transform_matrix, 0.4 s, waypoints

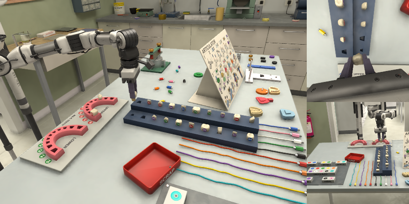R 862 -61 125, 0 1 -100, -1 -100 -1, 28. Base. Camera 1058 -791 531, -13 85 -52, 99 13 -5
matrix: 1.000 -0.015 0.003 0.862 -0.015 -1.000 0.007 -0.061 0.003 -0.007 -1.000 0.125; gripper: 0.028
base: 0.000 0.000 0.000

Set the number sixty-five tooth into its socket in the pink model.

matrix: 0.891 0.454 -0.001 0.736 0.454 -0.891 0.012 0.030 0.004 -0.011 -1.000 0.111; gripper: 0.000
